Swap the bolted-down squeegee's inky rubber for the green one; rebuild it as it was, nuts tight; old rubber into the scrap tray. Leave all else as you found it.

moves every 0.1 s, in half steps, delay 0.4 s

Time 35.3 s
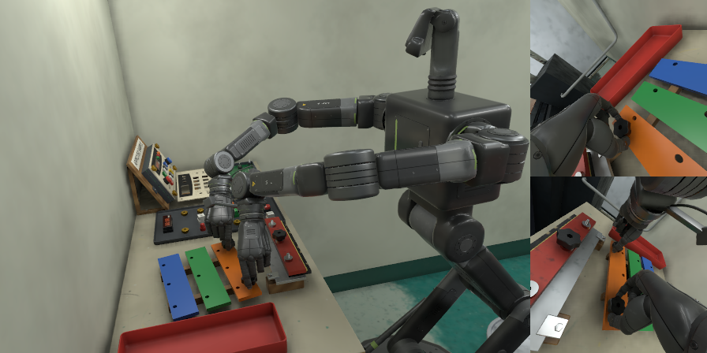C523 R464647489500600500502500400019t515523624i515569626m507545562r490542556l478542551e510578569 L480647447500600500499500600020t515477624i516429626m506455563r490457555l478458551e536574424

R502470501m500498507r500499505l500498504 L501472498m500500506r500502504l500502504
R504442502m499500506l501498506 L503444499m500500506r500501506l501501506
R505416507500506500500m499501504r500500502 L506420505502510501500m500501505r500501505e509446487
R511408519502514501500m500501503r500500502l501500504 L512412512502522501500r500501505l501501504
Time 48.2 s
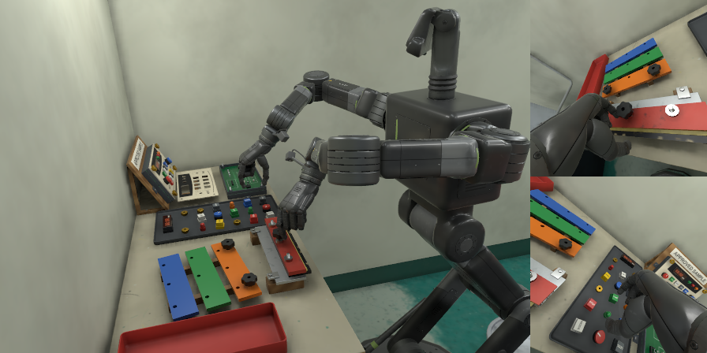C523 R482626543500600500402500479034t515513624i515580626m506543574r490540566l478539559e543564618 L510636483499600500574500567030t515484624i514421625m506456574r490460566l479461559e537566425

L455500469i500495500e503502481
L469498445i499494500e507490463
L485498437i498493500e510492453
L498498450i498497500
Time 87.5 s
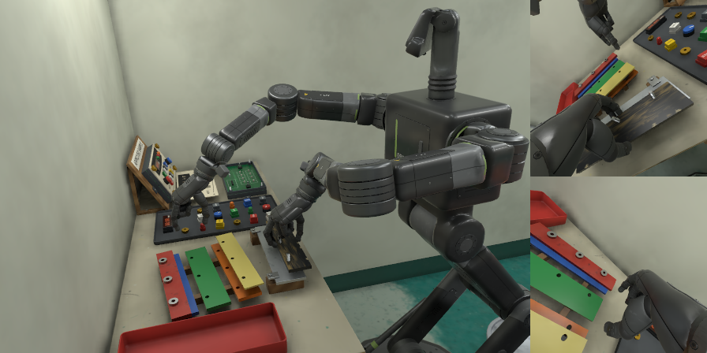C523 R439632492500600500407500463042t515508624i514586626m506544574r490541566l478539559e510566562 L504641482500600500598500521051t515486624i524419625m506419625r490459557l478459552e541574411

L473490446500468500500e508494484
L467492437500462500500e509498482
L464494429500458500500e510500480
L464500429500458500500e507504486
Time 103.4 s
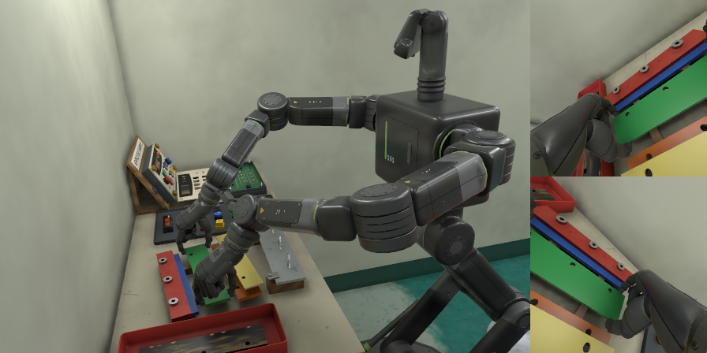C523 R441647487500600500407500463034t515513624i515581625m506544566r490540559l479539554e502572560 L461646433500600500593500537034t515487624i515420625m506456566r490460559l479460553e543579392

R607474545500510500500 L589474537500512500500
R611480546500510500500r500502499 L588478539500510500500r500499499e523484476
R611482546501510498500 L588482539500510500500e516486486
R609490545501510498500 L588490539501510498500e515486487
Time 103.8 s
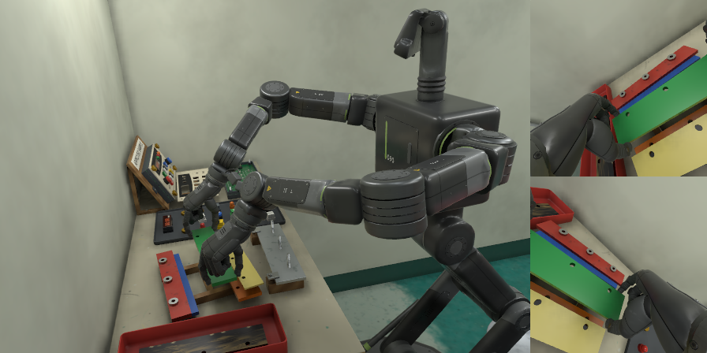C523 R449635491500600500406500466035t515513624i515581625m506544563r490541557l478541551e504564567 L468635436500600500594500534034t515487624i515420625m506455563r490459557l478459552e546572389

R609498545501510498500 L592498539501510498500
R605496541500510500500 L587494537501508498500
R596502536501508498500 L580500533501508498500
R571500528 L559498525
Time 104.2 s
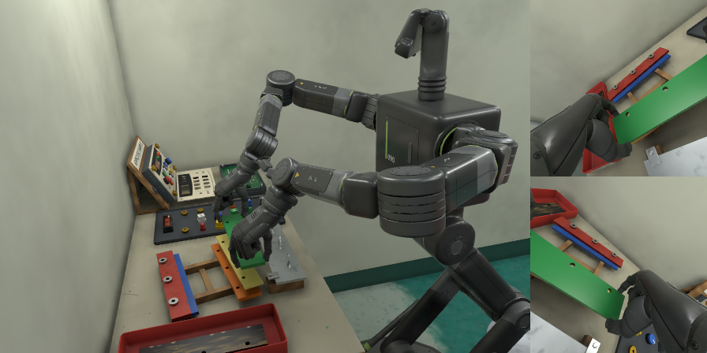C523 R469631499499600500404499472035t515513624i515581625m506545563r490543556l478541551e508558579 L485631444499600500596501527034t515487624i515420625m506455563r490458556l478458551e551569385

R538498514501502498500 L531498513
L509498504498502499500
hold
R500498500
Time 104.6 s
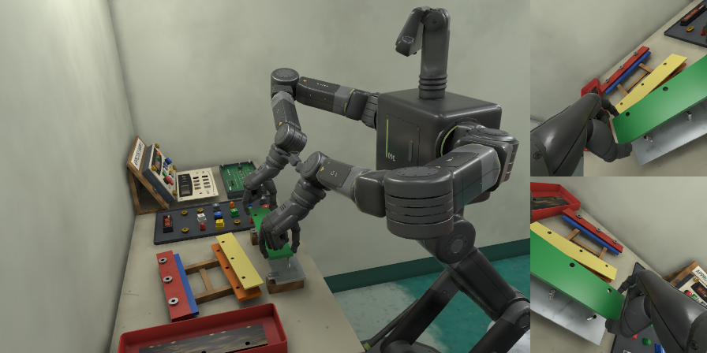C523 R490631508499600500402499478035t515513624i515581626m506545563r490543556l478541551e513557589 L502631452500600501598500522034t515487624i515420625m506455563r490458556l478459551e553569383

L503498499 B499500500
B492500500
B482500500
B477500500
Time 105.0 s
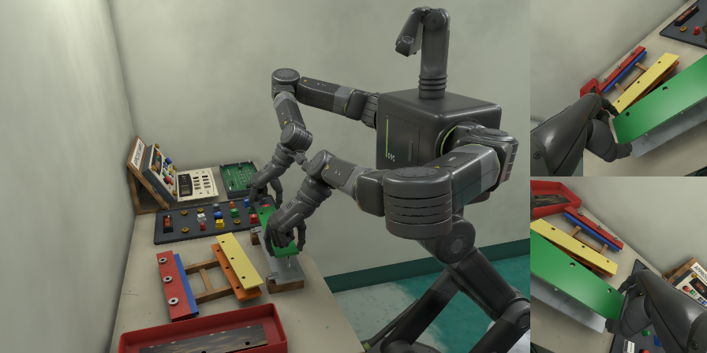C523 R491631509500600500402500479035t515513624i515581625m506545563r490543556l478541551e513558589 L503631452500600500598500521034t515487624i515420625m506455563r490458556l478459551e552569383

B483500500
hold
hold
hold
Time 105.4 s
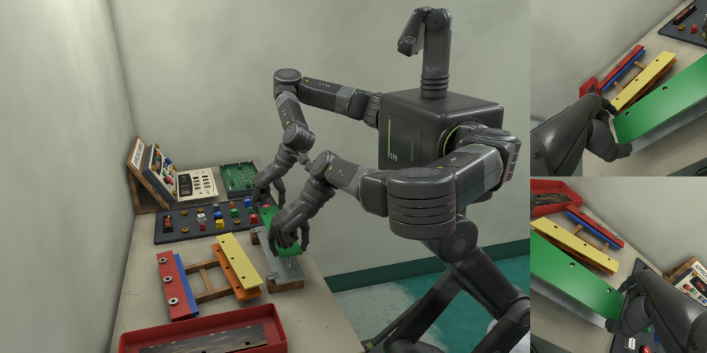C523 R495632510500600500402501479035t515513624i515581625m506545563r490543556l478541551e517557590 L507631453500600500598500521034t515487624i515420625m506455563r490458556l478459551e556569384

hold
hold
hold
hold
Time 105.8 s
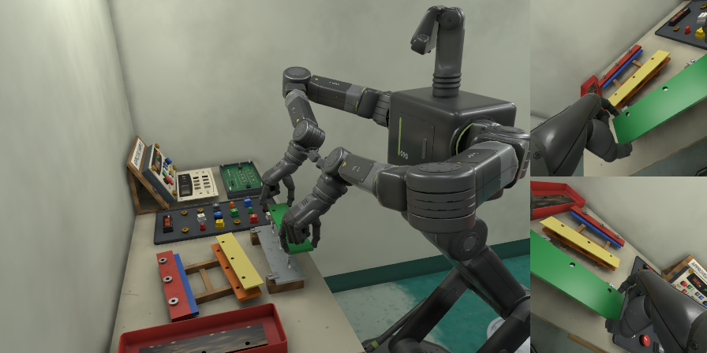C523 R499631511500600500402500479035t515513624i515581625m506545563r490543556l478541551e521558591 L511631454500600500598500521034t515487624i515420625m506455563r490458556l478459551e560569385

hold
hold
Lt500482497r500499499
hold
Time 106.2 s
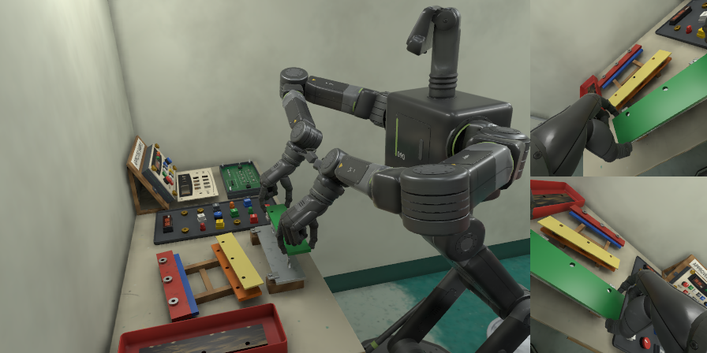C523 R499631510500600500402500479035t515513624i515581625m506545563r490543556l478541551e520557591 L510631454500600500598500521034t515487624i515420625m506455563r490458556l478459551e560569385

R503504499 L504504500
R500516500500498500500 L504516500500498500500
R500522500 L503522499
R500518500 L500518500
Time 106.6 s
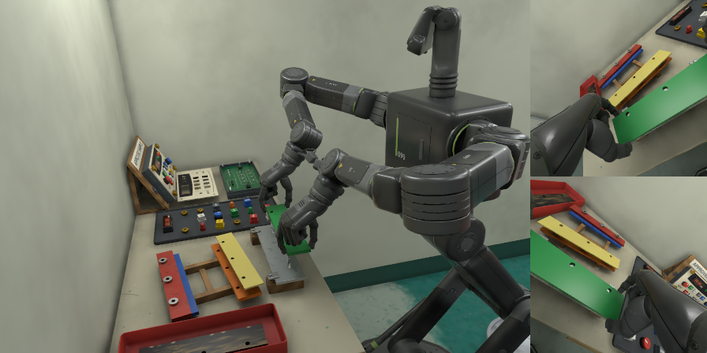C523 R498631510500600500402500479035t515513624i515581625m506545563r490543556l478541551e521558591 L510631454500600500598500521034t515487624i515420625m506455563r490457556l478458551e560569385

R503512499 L500512500
R503510499 L503510499
R503506499 L504508500
R502502501
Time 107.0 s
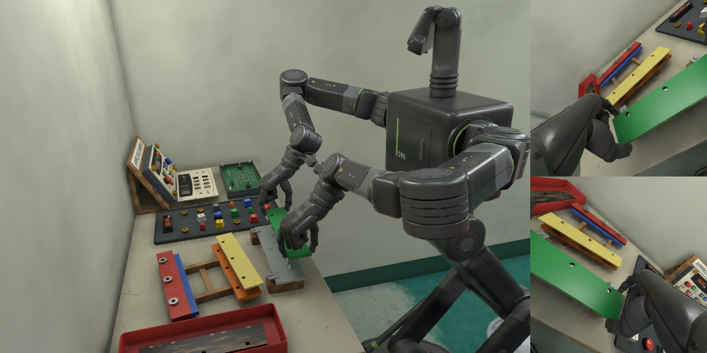C523 R498635510500600500403500478035t515513624i515581626m506545563r490543556l478541551e520559591 L510634454500600500598500522034t515487624i515420625m506455563r490457556l478458551e559571385

hold
hold
R503500499 L503500499
R503510499 L503510499
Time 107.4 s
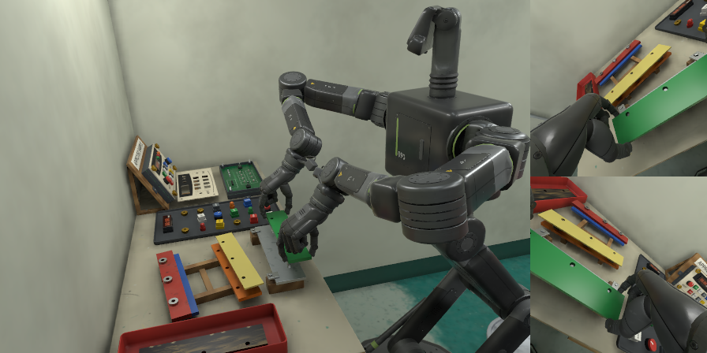C523 R498637510500600500403500478035t515513624i515581625m506545563r490543556l478541551e519561590 L510637454500600500598500522034t515487624i515420625m506455563r490457556l478458551e559572385

R503522499 L503524499
R502532501 L503532499
R502534501 L503534499
R502530501e496514491 L502530501
R502524501 L502524501
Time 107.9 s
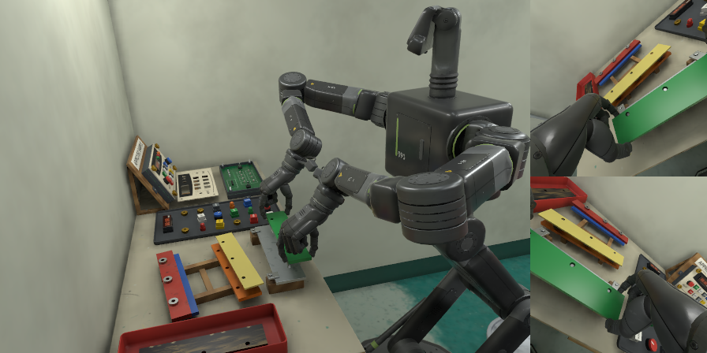C523 R498638510500600500403500478035t515513624i515581625m506545563r490543556l478541551e519562590 L510637454500600500598500522034t515487624i515420625m506455563r490457556l478458551e559573385

R503514499 L503514499
hold
hold
R502500501
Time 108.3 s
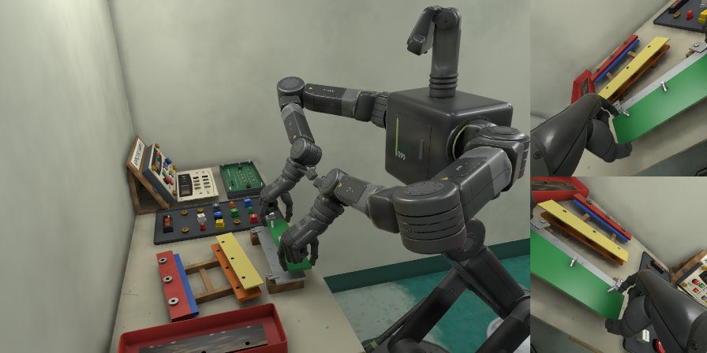C523 R498644510500600500403500478035t515513624i515581625m506545563r490543556l478541551e518566589 L510644454500600500598500522034t515487624i515420625m506455563r490457556l478458551e558577386

hold
Rt500509499i501491499 Lt500491499i501509499
R502500501500502500500t499500500i499500500 L503500499500502500500t499500500i500501500
Rt500499500i500501500 Lt500501500i500499500
Rt500499500i500502500 L501500498500502500500t500502500i500499500e500492500
R500500500500502500500t500499500i500503500 L500500500500502500500t500502500i500498500
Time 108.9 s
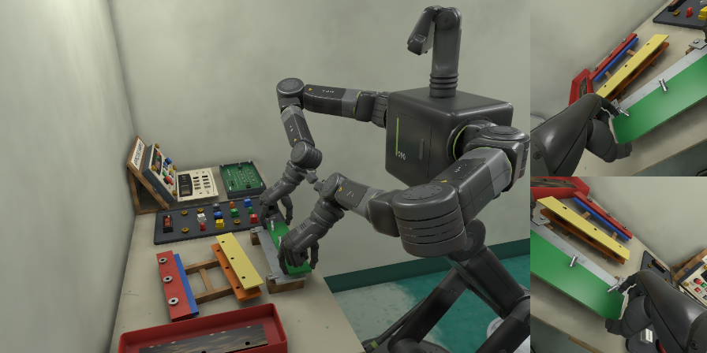C523 R498646510500600500403500478035t515513624i515581625m506545563r490543556l478541551e518566589 L510646454500600500598500522034t515487624i515420625m506455563r490457556l478458551e558578386

R500498500500504500500t500498500i500503500 L500498500t500503500i500497500
R503484499t500496500i500505500m500499504r500498504l500500502 L502484501501502498500t500504500i500495500m500501504r500501504l500501502
R503460499i500505500m500498507l500499503 L502458501t500503500i500495500m500501506l500502505
R495436497t500498500i500502500m500498507r500498507l501498506 L493434496500500500500i500498500m500500506r500503504l500501504
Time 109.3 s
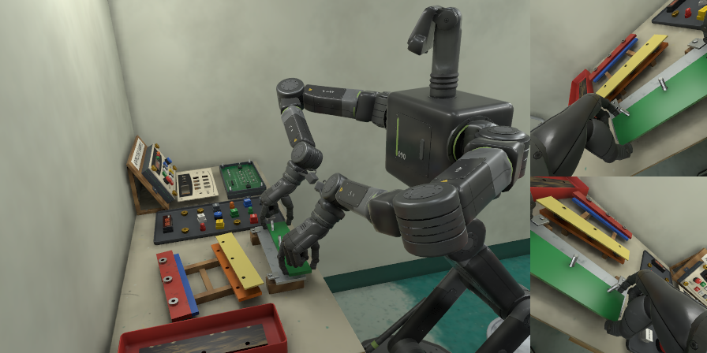C523 R498646510500600500402500479038t515511625i515582625m506545563r490543556l478541551e518566589 L510646454499600500598501520038t515489624i515418625m506455563r490457556l478458551e559578385

R482422491500498500500i500499500m500500506e512452508 L480422490500496500500m500500506r500501505
R458434481500494500500m500501504r500500504l500500503e505460494 L456436480500492500500i500501500m500500505r500501505l501500502
R430460470500490500500m500501503r500500502l500500502e495472478 L428462469500488500500m500501504r500500504
R411488463501488498500r500500502l500500502 L410488462500484500500t500499500l500500502
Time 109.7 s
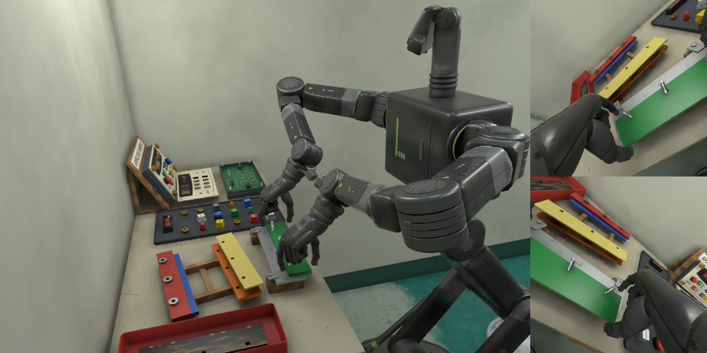C523 R498642510500600500402500480043t515507625i515588625m506543568r490541559l478541553e518565589 L510641454500600500598500519043t515493624i515413625m506456567r490458559l478460555e559576385

R403498461500486500500m500500501r500500502 L402498458500482500500m500500501r500500502l500500502e481498520
R402498460500486500500 L410498460500482500500e481498520
R405496462499486502500 L427496466499486502500e485496517
R415496464499488502500 L453496477499490502500e489500513
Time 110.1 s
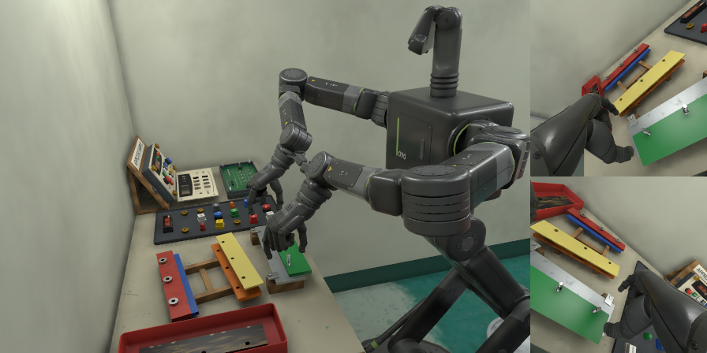C523 R489632506500600500403500476043t515507625i515586625m506544573r490541564l478539558e519558588 L500631449500600500597500525043t515493624i515413625m506457573r490460565l479460557e559569385

R430496470499490502500 L479498489l501501501e495502506
R454498480499492502500
R479498492
hold
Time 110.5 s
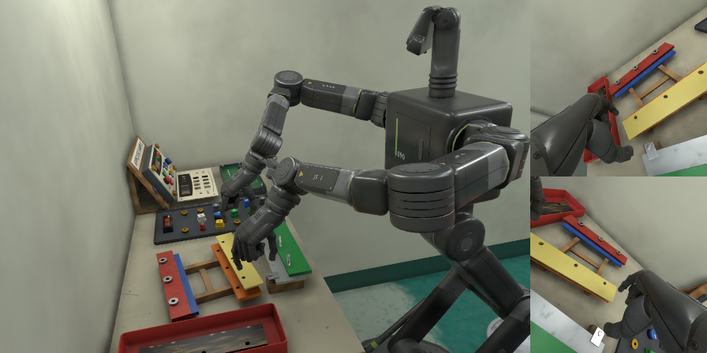C523 R469632498501600500406501467043t515507625i515586625m506543574r490541566l478539559e515558580 L484631442501600500593499535043t515493624i515413625m506456574r490460566l478460559e556569388

R502498501 L502496501
hold
R503502499t500502500i500497500 L500500500t500497500i500503500
R503518499t500504500i500496500 L502518501
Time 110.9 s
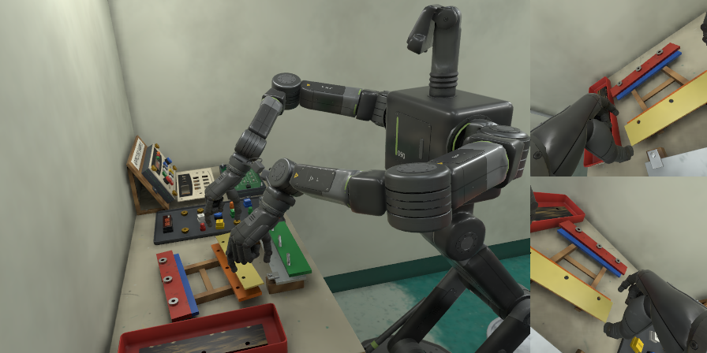C523 R461632495500600500407500463043t515507625i515586625m506543574r490541566l478539559e513559574 L482632441500600500593500537042t515493624i515413625m506456574r490460566l479461560e555569389

R504538500499500502500 L503538499499500502500t500492500i501509500m500500499r500500498l500500498
R504552502t500499500i500499500 L504552500t499500500i501501500m500500501r500500499l500499500
R504552502499502502500t500504500i500495500 L503552499500500504500t500494500i501507500m500500499l500500499
R502542501t500501500i500499500 L504542502t500501500i500498500m500500501r500500501l500500501
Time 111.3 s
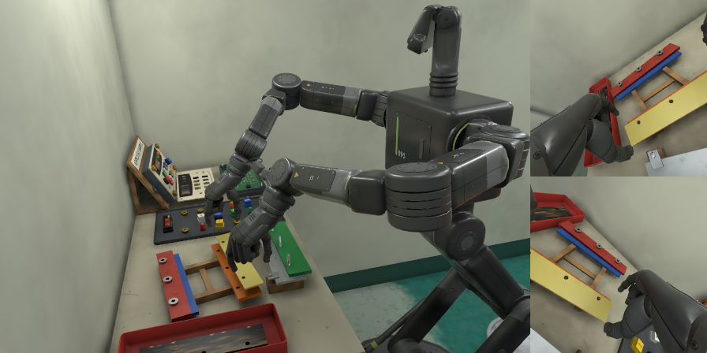C523 R461633495500600500407500463040t515509625i515584625m506543574r490541566l478539559e513560574 L482632441500600500593500537039t515491624i515416625m506456574r490460566l479461560e555570390

R503530499499500502500t500504500i500496500 L504530502
R502514501t500501500i500502500 L502514501
Rt500500499
Rt500499500
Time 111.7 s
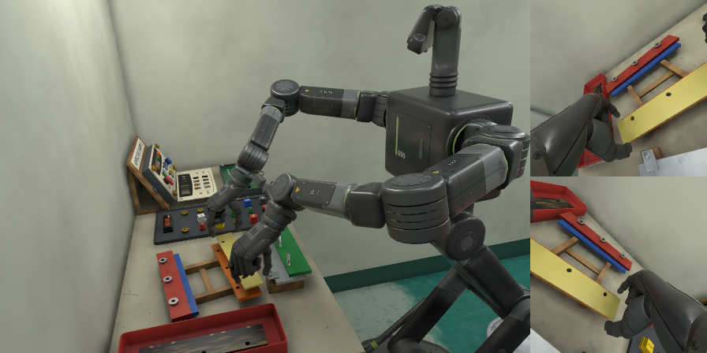C523 R461642495499600500407499463036t515511625i515580625m506543574r490541566l478539559e512565574 L482641441499600499593501537032t515486624i516421625m506456574r490460565l479461559e555575390

hold
hold
Rt500505500i500495500 Lt500495500i500505500
L503500499
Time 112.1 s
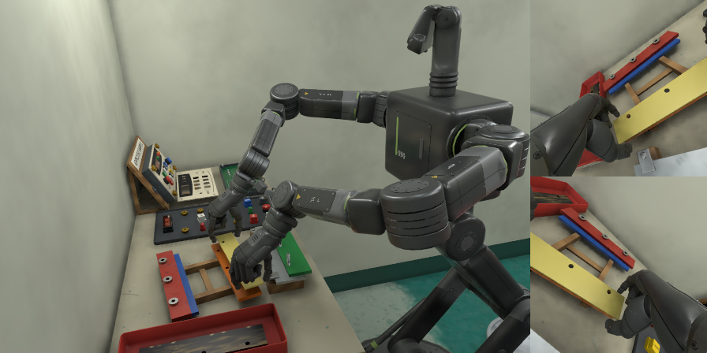C523 R461645495499600499407498463035t515512624i515581625m506543574r490541566l478539559e512568574 L482644441498600500593502537036t515488624i515418625m506456575r490460566l479461560e555577390

R503496499t500505500i500495500 Lt500495500i500505500
Rt500504500i500495500 Lt500496500i500505500
Rt500499500i500499500 Lt500501500i499500500
Rt500504499i500496499 Lt500496500i500504500m500500499r500500499
Rt501509499i501492499m500500497r500500497l501500498 L502498501t501491499i501508499m500500497r500500497l500500498
Rt501512498i501489498 Lt501488498i501511498l501500497
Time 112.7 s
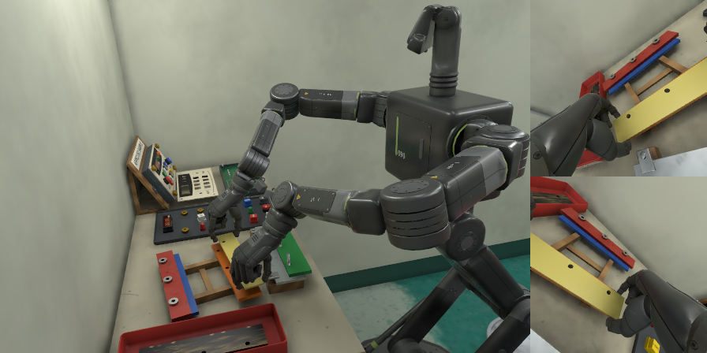C523 R461645495499600499407498463030t515516625i515577626m506543574r490541566l478539559e512568574 L482645441498600500593502537029t515484624i515423625m506456575r490460566l479461560e555577390

Rm500500497r500500497l501501497 Lm500500497r500500497
Rt501512498i501488498m500500497r500500497 Lt501488498i501512498m500500497r500500497l501499497
Rm500500497l500500498 Lm500500497r500500497
Rm500500497r500500497l500500498 Lm500500497r500500497l500500498
R502494501m500500497l500500498 L502494501m500500497r500500497l500500498
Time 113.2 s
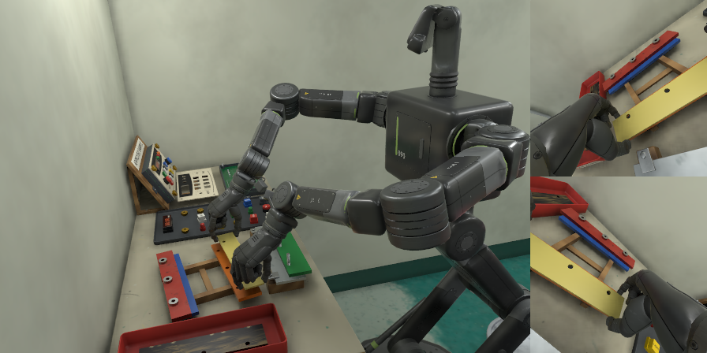C523 R461645495499600499407498463028t515517624i515576625m506544571r490541563l479539557e512568573 L482645441498600500593502537027t515483624i515424625m506456572r490460564l479461557e555577390

R502492501m500500497r500501497l500501498 L502492501
R502488501 L502486501m500500497r500499498l500499498
R503484499m500500497r500501498l500501498 L503484499
R503486499 L503486499m500500497r499499498l500499498e496486503
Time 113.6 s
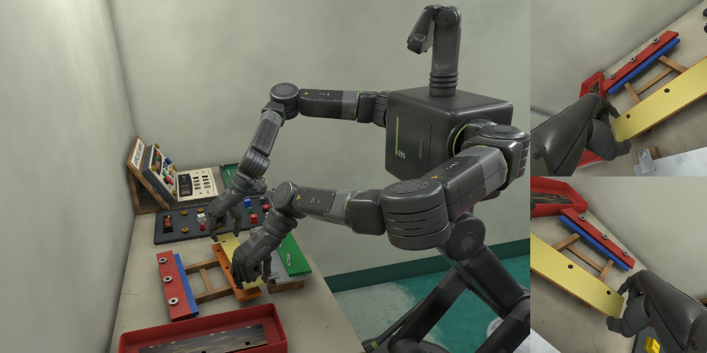C523 R461645495499600499407498463027t515517624i515575625m506544568r490541560l479540554e512568573 L482645441498600500593502537027t515483624i515425625m506456568r491460560l479460554e555577390

R503490499m500501498r499501498l500501498e500490496 L503490499e496490503
R502496501
L502496501t500488498m500499499r500498499l500499499
hold
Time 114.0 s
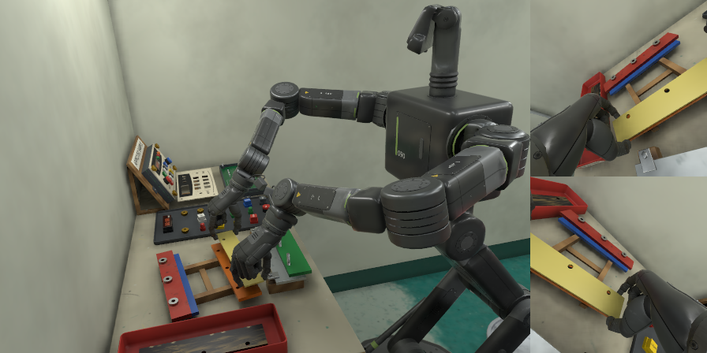C523 R461643495499600499407498463028t515517624i515575625m506544564r490542557l478541552e512567574 L482643441498600500593502537027t515483624i515425625m506456565r491459558l479459552e555577390

R504494502 L502494501
R507474504502502501500 L505474503
R519452507502504501500 L513452504500502500500
R549452518500508500500 L536452513500508500500
R581468531500512500500e519476543 L557468524500514500500
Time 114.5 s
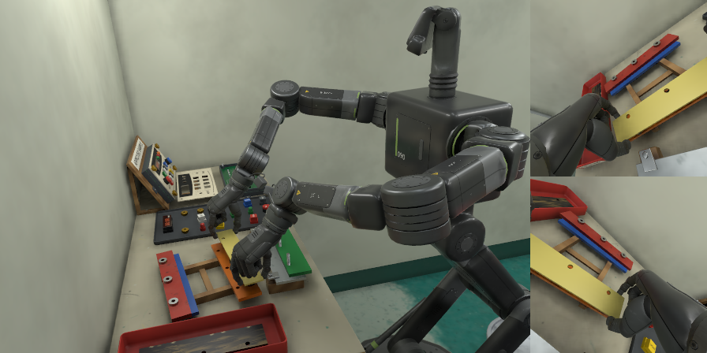C523 R461642495499600499407498463028t515517624i515575625m506545563r490542556l478542551e512565574 L482642441498600500593502537027t515482624i515424625m506455563r490458556l478458551e555575390

R600484541500514500500e522484551 L572486531500516500500
R604492543500514500500e521488544 L575490533500514500500
R602498542500514500500e519496538 L577496534498512499500
R597502539501512498500e517500538 L577500534498510499500e504496496
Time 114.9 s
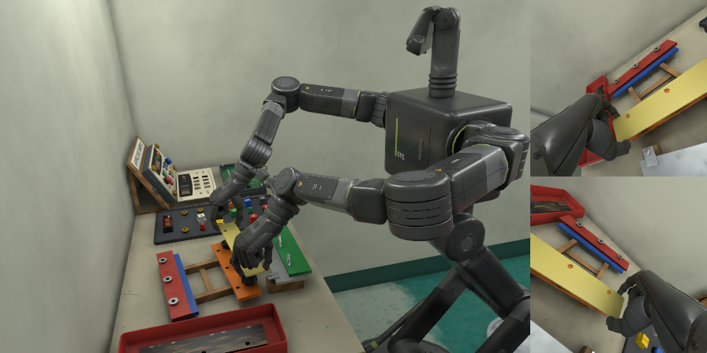C523 R465636496498600500406498465028t515517624i515575625m506545563r490542556l478542551e513562577 L484636442498600500594502535027t515482624i515424625m506455563r490457556l478458550e556572388

R586504534501510498500e513504531 L568504529500510500500e504498497
R567508527e509504518 L555508525
R541510516500504500500 L533508514501504498500
hold
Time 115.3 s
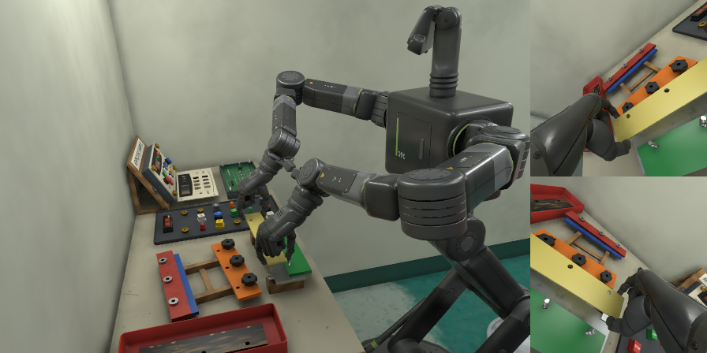C523 R484634504498600499403498474028t515517624i515575625m506545563r490542556l478542551e517559586 L498634449498600500597502526027t515482624i515424625m506455563r490457556l478458550e559571385

R504498500
hold
hold
hold
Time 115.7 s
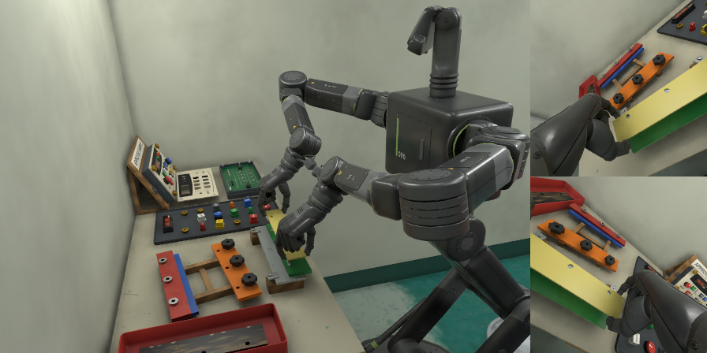C523 R497635510498600499402498479028t515517624i515575625m506545563r490542556l478542551e519561590 L509635454498600500598502521027t515482624i515424625m506455563r490457556l478458550e559571385

hold
R502498501 L504498500
hold
hold
hold
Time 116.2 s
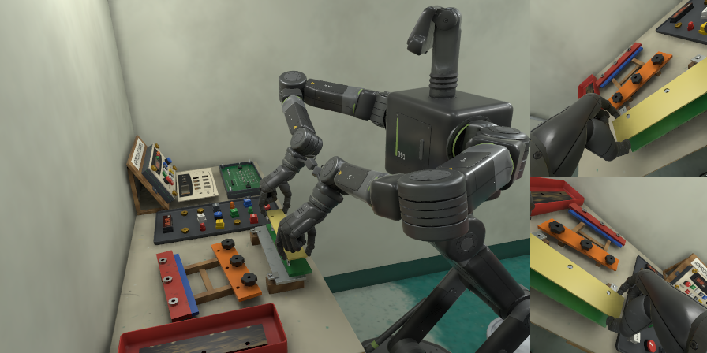C523 R498635510498600499402498479028t515517624i515575625m506545563r490542556l478542551e519560590 L509635454498600500598502521027t515482624i515424625m506455563r490457556l478458550e559571385

R500500500 L502500501
R498502499 L500502500
R498504499 L500506500
R500506500 L501508498
R503510499 L503510499
R504512500 L503510499
hold
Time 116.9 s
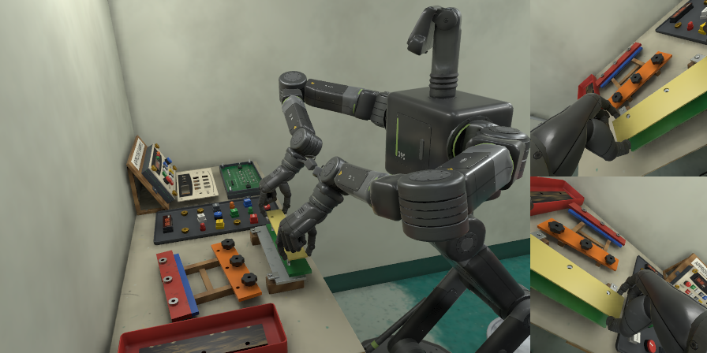C523 R497636510498600499402498479028t515517624i515575625m506545563r490542556l478542551e519561590 L509636454498600500598502521027t515482624i515424625m506455563r490457556l478458550e559571385

hold
hold
R502510501 L502510501
R502524501t500511498r500501500 L502524501
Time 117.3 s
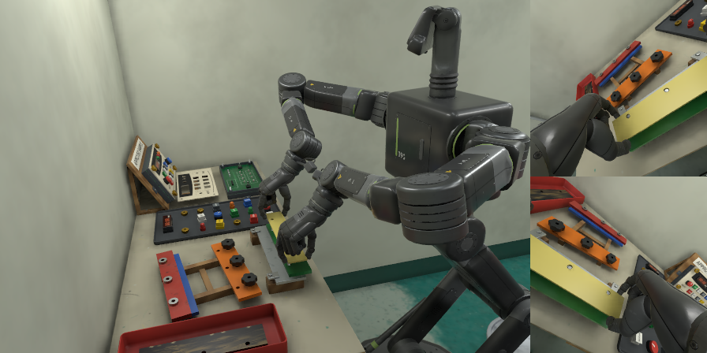C523 R497638510498600499402498479028t515517624i515575625m506545563r490542556l478542551e519562590 L509638454498600500598502521027t515482624i515424625m506455563r490457556l478458550e559573385

R500530500 L503530499
R501526498 L503526499
R503514499 L503514499
hold
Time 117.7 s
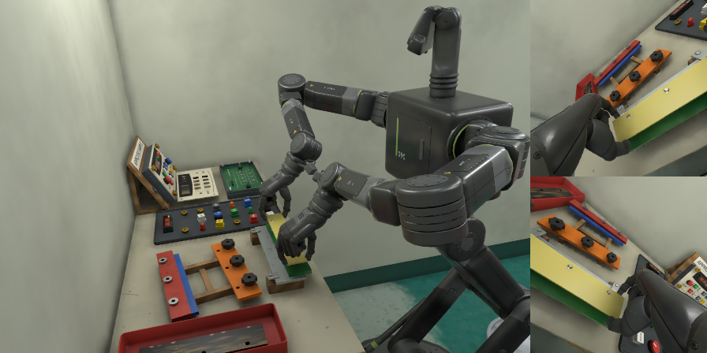C523 R497640510498600499402498479028t515517624i515575625m506545563r490542556l478542551e519563590 L509640454498600500598502521027t515482624i515424625m506455563r490457556l478458550e559573385

hold
hold
Rt501508499i501491499 L503500499t500491499i501509499
Rt500503500i500497500 Lt500497500i500503500
